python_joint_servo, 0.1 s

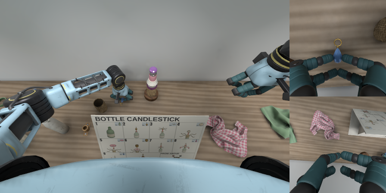R joints 54 90 -40 134 100 -100 -50, 333 -320 331, 0 0 -100, -9 100 0, 0, tips 1 1 132, 19 13 106, -19 13 106, -19 -13 105. L joints 53 29 -80 81 58 -75 -44, 481 128 29, 3 0 -100, 11 99 0, 15, tips 18 15 109, 19 -16 109, -19 -7 109, -19 7 109. Torso joints 777. Base. Head 0 60. Camera 120 -1 680, 50 0 -87, 0 -100 0
right.servo_j([0.949, 1.564, -0.695, 2.336, 1.742, -1.751, -0.875])
right.gripper.move(0.000)
right.move_thumb(0.001, 0.001, 0.132)
right.move_index(0.019, 0.013, 0.106)
right.move_middle(-0.019, 0.013, 0.106)
right.move_ring(-0.019, -0.013, 0.105)
left.servo_j([0.922, 0.511, -1.398, 1.409, 1.007, -1.308, -0.762])
left.gripper.move(0.015)
left.move_thumb(0.018, 0.015, 0.109)
left.move_index(0.019, -0.016, 0.109)
left.move_middle(-0.019, -0.007, 0.109)
left.move_ring(-0.019, 0.007, 0.109)
torso.move(0.777)
base.move(0.000, 0.000, 0.000)
head.move(0.001, 1.050)

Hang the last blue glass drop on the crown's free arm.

right.servo_j([0.949, 1.564, -0.695, 2.336, 1.742, -1.751, -0.874])
right.move_thumb(0.001, 0.000, 0.133)
left.servo_j([0.922, 0.551, -1.351, 1.429, 1.088, -1.351, -0.731])
left.gripper.move(0.011)
left.move_thumb(0.018, 0.014, 0.108)
left.move_index(0.019, -0.014, 0.108)
left.move_middle(-0.019, -0.005, 0.107)
left.move_ring(-0.019, 0.005, 0.107)
head.move(0.001, 1.049)
